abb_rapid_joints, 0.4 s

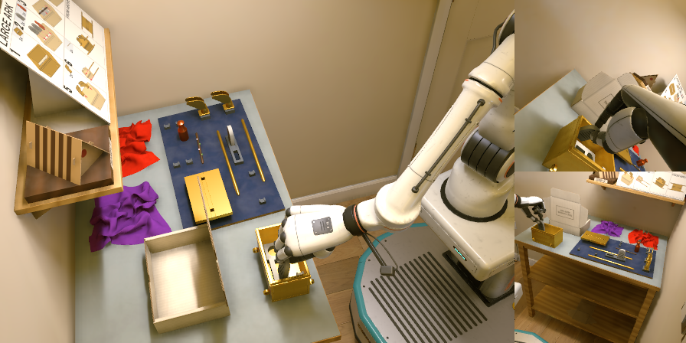R joints -12 1 132 -105 41 92, 617 -22 138, 24 -36 -90, 91 -23 34, 0, tips 21 51 177, 23 80 178, 9 64 89, -15 61 79, -31 59 72. Torso joints 459. Camera 885 507 1136, -25 -61 -76, -89 44 -6
MoveAbsJ [-12.5,0.7,131.5,-105.2,40.9,91.7], vmax, fine, tool0;
g_MoveTo 0.0;
Set_thumb [21.4,51.2,176.9];
Set_index [22.7,79.7,178.4];
Set_middle [9.0,64.2,89.1];
Set_ring [-14.7,61.1,79.5];
Set_little [-31.1,59.3,72.4];
Set_torso [458.5];

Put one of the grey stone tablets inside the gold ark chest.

MoveAbsJ [-12.6,3.6,132.5,-110.6,41.8,97.9], vmax, fine, tool0;
Set_thumb [22.5,59.8,174.6];
Set_index [24.0,72.6,175.6];
Set_middle [8.9,63.6,89.1];
Set_ring [-15.1,61.6,79.0];
Set_little [-30.3,59.1,72.8];
